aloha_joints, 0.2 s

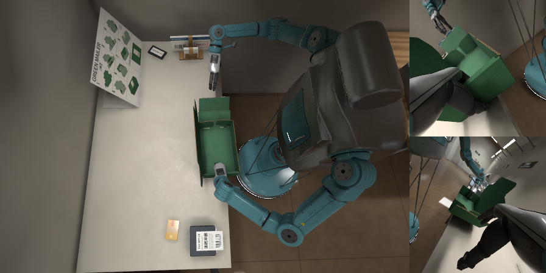R joints 25 50 -19 85 102 -78 -71, 425 -293 138, -2 25 -97, 22 95 24, 96, tips 16 -11 123, 21 104 125, 4 99 126. L joints 32 37 -50 88 75 -59 -57, 410 156 15, 1 1 -100, -13 99 1, 14, tips 14 -28 125, 20 -54 123, 5 -60 123. Torso joints 384. Base. Camera 520 364 1218, -3 -32 -95, -100 2 3
[0.559, 0.651, -0.874, 1.539, 1.305, -1.025, -0.986, 0.14, 0.014, -0.028, 0.125, 0.020, -0.054, 0.123, 0.005, -0.060, 0.123, 0.435, 0.867, -0.339, 1.491, 1.774, -1.366, -1.244, 1.00, 0.016, -0.011, 0.123, 0.021, 0.104, 0.125, 0.004, 0.099, 0.126, 0.384, 0.000, 0.000, 0.000]

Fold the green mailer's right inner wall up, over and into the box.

[0.552, 0.635, -0.883, 1.502, 1.302, -1.009, -1.012, 0.00, 0.016, -0.044, 0.121, 0.021, -0.055, 0.123, 0.004, -0.061, 0.124, 0.442, 0.863, -0.342, 1.483, 1.773, -1.370, -1.245, 1.00, 0.015, -0.013, 0.122, 0.021, 0.106, 0.125, 0.004, 0.107, 0.125, 0.383, 0.000, 0.000, 0.000]
